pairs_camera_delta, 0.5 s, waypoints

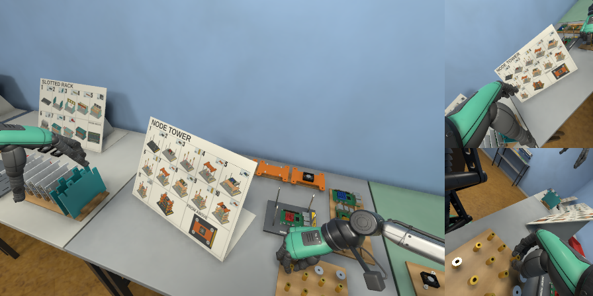R 179 304 542, -6 79 60, -99 -12 5, 4, tips 15 36 124, 23 55 126, 6 55 125, -10 41 61, -21 40 55. L -338 58 424, 0 80 59, -55 50 -67, 96, tips 15 12 123, 21 -106 124, 4 -106 125, -13 -107 122, -28 -104 102. Base. Head 5 34. Camera 612, 0 -80 -59

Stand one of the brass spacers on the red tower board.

R: position x=+77 y=-171 z=+38 rotation rx=-0.1 ry=+25.7 rz=+19.2 grip=-4 thumb thumb_x=+1 thumb_y=+4 thumb_z=-1 index index_x=-1 index_y=-3 index_z=-1 middle middle_x=+0 middle_y=-2 middle_z=+0 ring ring_x=+0 ring_y=+0 ring_z=+0 little little_x=+0 little_y=+0 little_z=+0 | L: position x=+0 y=+0 z=+0 | base forward=+0 left=+0 turn_left=+0.0
